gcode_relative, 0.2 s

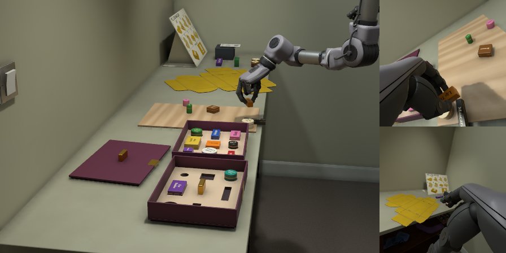R 432 -227 334, 38 42 -82, 92 -13 36, 96, tips 15 -12 123, 26 105 124, 5 106 125, -16 106 122, -40 102 103. L 423 374 102, 0 0 -100, -44 -90 0, 16, tips 15 -32 124, 22 -62 125, 5 -62 125, -12 -41 57, -27 -39 53. Base. Camera -1039 1649 676, 78 -54 -33, -57 -82 0

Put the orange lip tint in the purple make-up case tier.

T2 G91 G1 X-26.2 Y37.1 Z1.2 A0.1 B0.1 C-3.8 S0.7
